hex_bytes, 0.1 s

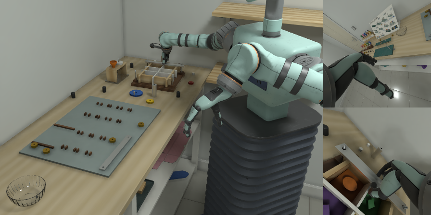R 32 761 1948, -8 99 -7, 25 9 96, 11, tips 15 23 91, 15 54 92, 5 37 52. L 117 466 755, 0 100 0, 91 0 42, 81, tips 13 10 103, 18 -89 104, 3 -90 105. Base. Camera 828, 1 48 88, 100 -2 0

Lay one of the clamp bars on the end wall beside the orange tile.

7FD7FF810800800800FFF8008008008008008008008008007FC801801800800800000800800800800800800800800800800800800
